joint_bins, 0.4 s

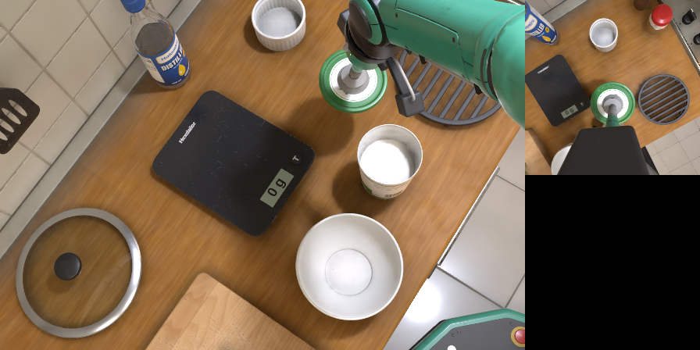R joints 72 56 2 73 1 36 -1, 252 -570 140, 8 -21 -97, -95 -33 -1, 0. Torso joints 913. Camera 353 -177 965, 6 -32 -95, -98 18 -12

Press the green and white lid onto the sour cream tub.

126 69 155 208 128 69 129 0 128
